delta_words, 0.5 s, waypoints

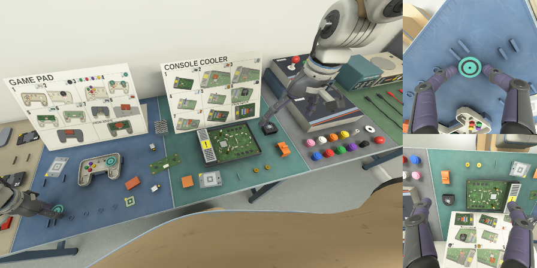R 243 357 293, 0 100 0, -97 0 -25, 126, tips 0 -74 146, 0 74 147. L -508 610 85, 0 100 0, -92 0 40, 43, tips 0 30 146, 0 -30 146. Base. Camera 627, 0 84 55, 100 0 0

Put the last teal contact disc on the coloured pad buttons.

R right 0 L right 0 close 17t500492500i500510500 B500500500
